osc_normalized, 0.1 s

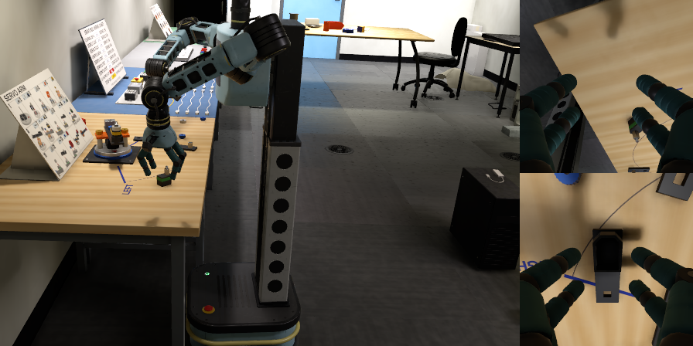R 336 -209 62, 0 0 -100, 7 100 0, 46, tips 18 -31 131, 19 31 131, -19 31 131, -19 -31 131. L 280 438 136, -6 -17 -98, 94 -34 0, 54, tips 19 35 131, 19 -35 131, -19 -35 131, -19 35 131. Base. Camera 201 1788 674, -12 -92 -37, -99 11 6

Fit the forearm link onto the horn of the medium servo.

[-0.001, 0.001, -0.034, 0.000, 0.000, 0.000, 0.18, 0.000, 0.000, 0.000, 0.000, 0.000, 0.000, 0.000, 0.000, 0.000, 0.000, 0.000, 0.000, 0.000, 0.000, 0.000, 0.000, 0.000, 0.000, 0.03, 0.000, 0.000, 0.000, 0.000, 0.000, 0.000, 0.000, 0.000, 0.000, 0.000, 0.000, 0.000, 0.000, 0.000, 0.000]
